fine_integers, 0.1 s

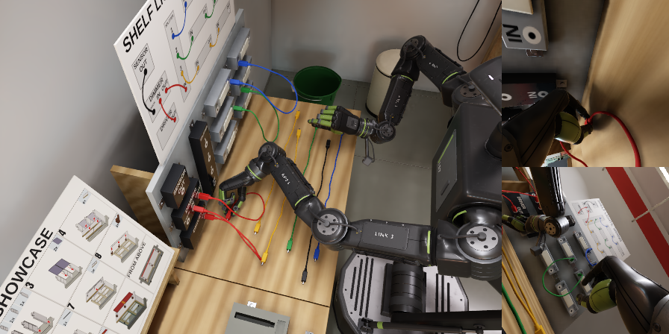R 458 -215 111, 94 -15 -29, 33 44 83, 8, tips 15 30 125, 15 63 126, 6 44 74, -10 40 66, -22 39 60. L 648 115 13, -2 71 -70, -100 -7 -4, 0, tips 13 -36 124, 16 -57 125, 6 -44 68, -10 -40 60, -20 -39 54. Base. Camera 365 675 1066, 20 -56 -80, -96 -28 -5
45789,-21518,11074,10928,15712,6182,773,1455,3043,12475,1518,6272,12568,629,4361,7424,-996,4021,6601,-2153,3917,5985,64759,11480,1338,-18292,16761,7231,0,1326,-3614,12386,1641,-5727,12514,611,-4357,6760,-963,-3998,5971,-2041,-3898,5407,0,0,0

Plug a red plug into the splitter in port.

45790,-21512,11074,10905,15710,6166,768,1468,3044,12479,1499,6260,12565,630,4393,7392,-1011,3987,6643,-2134,3919,5994,64757,11482,1344,-18276,16756,7219,43,1212,-3915,12285,1704,-5430,12417,611,-4357,6875,-964,-4001,6088,-2040,-3898,5517,2,2,0
